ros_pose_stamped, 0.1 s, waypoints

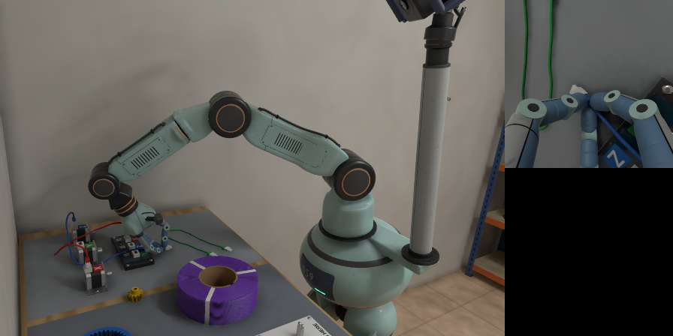R 426 -220 15, -54 1 -84, 84 -2 -54, 6, tips 0 -11 145, 9 5 144, -10 6 144. Base. Camera 717 724 552, -50 -82 -29, -86 51 6
pose: {position: {x: 0.4261, y: -0.2197, z: 0.0148}, orientation: {x: -0.686, y: -0.671, z: 0.199, w: 0.201}}
gripper: {position: 0.0058}
thumb: {thumb_x: 0.0000, thumb_y: -0.0109, thumb_z: 0.1448}
index: {index_x: 0.0091, index_y: 0.0053, index_z: 0.1442}
middle: {middle_x: -0.0098, middle_y: 0.0057, middle_z: 0.1441}
base: {forward: 0.0000, left: 0.0000, turn_left: 0.000}

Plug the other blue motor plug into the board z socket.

pose: {position: {x: 0.4256, y: -0.2198, z: 0.0139}, orientation: {x: -0.686, y: -0.671, z: 0.198, w: 0.201}}
gripper: {position: 0.0205}
thumb: {thumb_x: 0.0000, thumb_y: -0.0177, thumb_z: 0.1474}
index: {index_x: 0.0157, index_y: 0.0088, index_z: 0.1478}
middle: {middle_x: -0.0153, middle_y: 0.0087, middle_z: 0.1477}
base: {forward: 0.0002, left: -0.0003, turn_left: 0.000}
